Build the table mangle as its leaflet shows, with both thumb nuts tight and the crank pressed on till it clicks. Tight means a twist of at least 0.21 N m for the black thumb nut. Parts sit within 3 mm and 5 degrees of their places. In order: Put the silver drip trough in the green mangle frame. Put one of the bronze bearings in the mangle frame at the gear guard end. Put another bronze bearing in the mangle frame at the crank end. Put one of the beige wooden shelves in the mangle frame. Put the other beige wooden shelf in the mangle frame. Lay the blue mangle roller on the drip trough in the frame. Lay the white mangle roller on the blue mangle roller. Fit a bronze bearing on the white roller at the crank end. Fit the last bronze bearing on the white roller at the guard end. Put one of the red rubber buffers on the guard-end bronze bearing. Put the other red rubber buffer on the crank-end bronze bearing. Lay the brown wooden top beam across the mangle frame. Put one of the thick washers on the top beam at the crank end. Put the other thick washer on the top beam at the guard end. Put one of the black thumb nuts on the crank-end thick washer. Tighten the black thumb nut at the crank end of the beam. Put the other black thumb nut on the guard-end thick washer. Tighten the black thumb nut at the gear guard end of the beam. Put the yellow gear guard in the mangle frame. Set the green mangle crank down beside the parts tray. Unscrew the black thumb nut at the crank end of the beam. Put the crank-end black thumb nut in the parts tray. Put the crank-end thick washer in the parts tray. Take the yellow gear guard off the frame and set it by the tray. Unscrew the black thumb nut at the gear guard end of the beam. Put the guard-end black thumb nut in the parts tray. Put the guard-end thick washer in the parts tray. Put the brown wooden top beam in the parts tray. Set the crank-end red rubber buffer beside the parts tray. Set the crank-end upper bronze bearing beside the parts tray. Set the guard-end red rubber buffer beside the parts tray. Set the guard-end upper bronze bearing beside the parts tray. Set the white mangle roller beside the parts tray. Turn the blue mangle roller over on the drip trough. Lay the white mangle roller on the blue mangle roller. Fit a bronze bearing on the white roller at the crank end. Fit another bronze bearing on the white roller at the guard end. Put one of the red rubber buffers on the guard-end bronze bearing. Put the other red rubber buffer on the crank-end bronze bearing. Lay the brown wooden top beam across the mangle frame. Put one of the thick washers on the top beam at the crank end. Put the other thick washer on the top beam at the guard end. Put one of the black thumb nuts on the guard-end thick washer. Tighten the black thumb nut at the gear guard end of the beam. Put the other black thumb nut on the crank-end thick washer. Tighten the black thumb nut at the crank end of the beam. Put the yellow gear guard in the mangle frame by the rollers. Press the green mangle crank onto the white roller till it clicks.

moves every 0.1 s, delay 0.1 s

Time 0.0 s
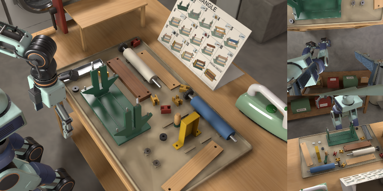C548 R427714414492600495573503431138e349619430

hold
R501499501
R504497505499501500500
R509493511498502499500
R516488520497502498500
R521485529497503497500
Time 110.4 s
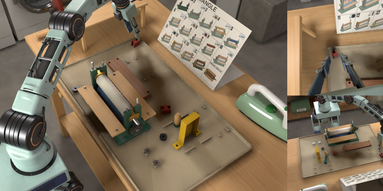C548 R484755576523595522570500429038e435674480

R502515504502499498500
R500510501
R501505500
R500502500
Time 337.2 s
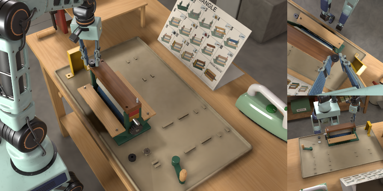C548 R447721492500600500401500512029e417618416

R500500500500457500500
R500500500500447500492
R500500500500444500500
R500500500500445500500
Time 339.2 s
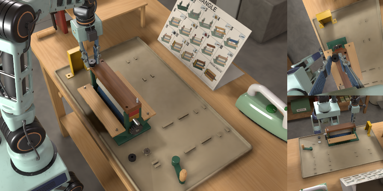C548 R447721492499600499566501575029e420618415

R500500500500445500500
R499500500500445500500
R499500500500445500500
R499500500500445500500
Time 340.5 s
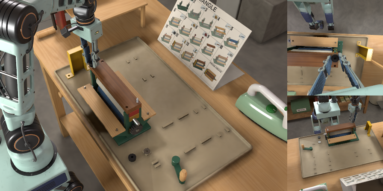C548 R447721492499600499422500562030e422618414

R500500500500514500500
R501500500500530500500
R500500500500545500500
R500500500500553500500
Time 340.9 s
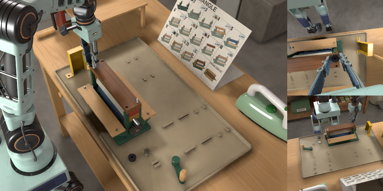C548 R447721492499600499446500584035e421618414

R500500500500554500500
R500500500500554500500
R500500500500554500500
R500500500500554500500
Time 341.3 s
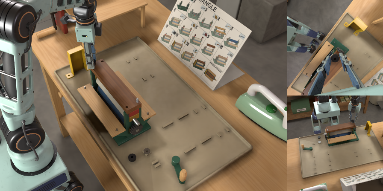C548 R447721492499600499533501594035e420618415

R500500500500553500500
R500500500500553500500
R500500500500554500500
R500500500500554500500
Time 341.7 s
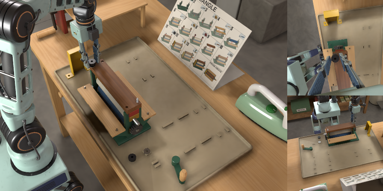C548 R447721492500600499586501551035e420618415

R500500500500554500500
R500500500500554500500
R500500500500553500500
R500499500500554500500
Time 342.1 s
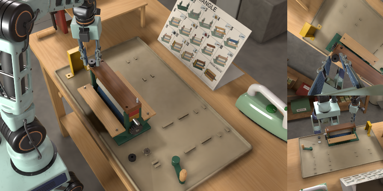C548 R447721492500600499593500463035e419618415

R500499500500554500500
R500500500500554500500
R500501500500554500500
R500500500501554500500
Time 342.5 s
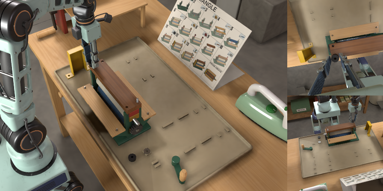C548 R447721492500600499547499412035e418618416

R500500500501554500500
R500500500500554500500
R500500500500553500500
R500500500500553500500
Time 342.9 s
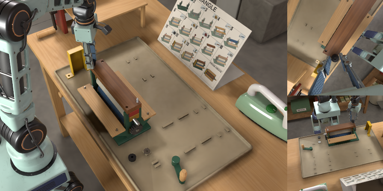C548 R447721492500600499469499405035e418618416

R500500500500554500500
R500500500500554500500
R500500500500555500500
R500500500500554500500
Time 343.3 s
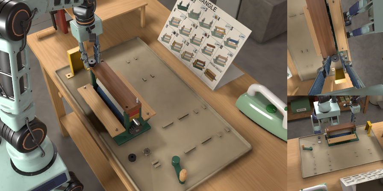C548 R447721492500600499410499457035e417618416

R500500500500550500487
R500500500501531500500
R500500500501507500500
R500500500500479500500
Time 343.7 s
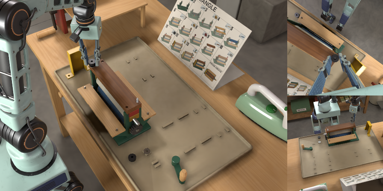C548 R447721492500600500401500512028e417618416

R500500500499457500500
R500500500500447500493
R500500500500445500504
R500500500500444500500
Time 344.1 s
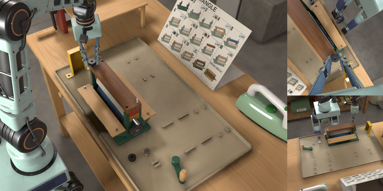C548 R447721492499600500412499452028e417618416

R500500500500445500500
R500500500500445500500
R500500500500445500500
R500500500500445500500
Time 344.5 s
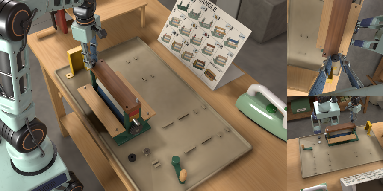C548 R447721492499600499485499401028e418618416

R500500500500445500500
R500500500500445500500
R500500500500445500500
R500500500500445500500
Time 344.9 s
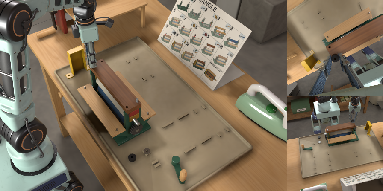C548 R447721492499600499554500416028e418618415

R500500500500445500500
R500500500500445500500
R500500500500445500500
R500500500500445500500
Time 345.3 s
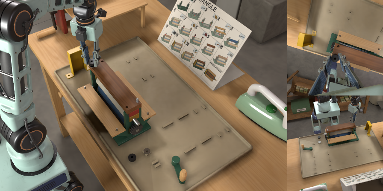C548 R447721491499600499600501493028e419618415

R500500500500446500500e505500498
R500500500500445500500
R500500500500444500500
R500500500500445500500
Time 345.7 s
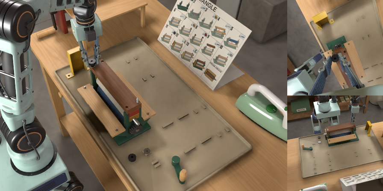C548 R447721492499600499573501568028e420618415

R500500500500445500500
R499500500500445500500
R499500500500445500500
R499500500500445500500
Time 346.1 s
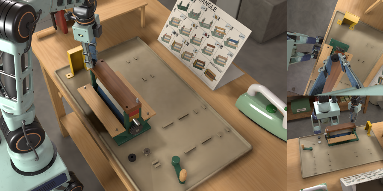C548 R447720492499600499510501599028e421618414

R499500500500445500500
R500500500500445500500
R500500500500449500500
R500500500500468500500
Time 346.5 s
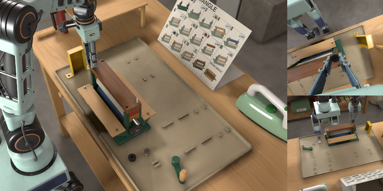C548 R447720492500600499428500569028e422618414

hold
R500500500500498500500
hold
hold
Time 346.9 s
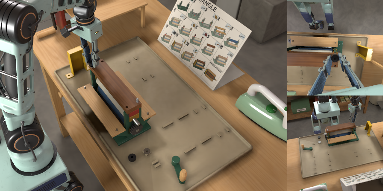C548 R447720492500600499421500562028e422618414

R500500500500506500514
R500500500500515500507
R500500500500530500500
R500500500500545500500
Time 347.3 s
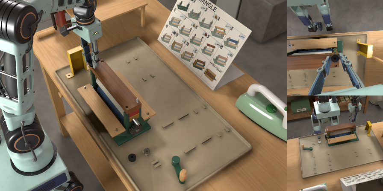C548 R447720492500600499438500578035e422618414

R500500500500553500500
R500500500500555500500
R499500500500554500500
R500500500500553500500
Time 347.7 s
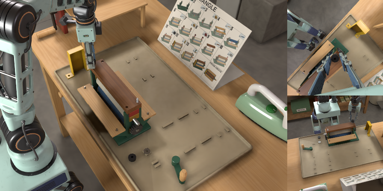C548 R447721492499600499523501597035e421618414

R500500500500554500500
R500499500500553500500
R500499500500554500500
R500500500500554500500
